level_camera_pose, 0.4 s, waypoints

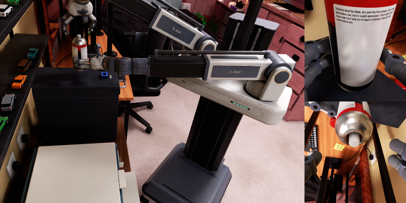R -270 374 989, -21 91 35, -87 0 -50, 89, tips 0 -54 145, 12 52 146, -12 53 146. L -264 510 987, -85 21 49, 50 0 87, 59, tips 0 40 145, 12 -36 146, -12 -36 146. Camera 832, 8 58 81, 99 -13 0
R433593497479591535413500450089t500500500i500500500m500500500 L434627497415521549550500587059t500500500i500500500m500500500

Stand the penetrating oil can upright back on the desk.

R433602497479591535413500450076t500508500i500494500m500495500 L434627497415521549550500587044t500469492i500525494m500525494
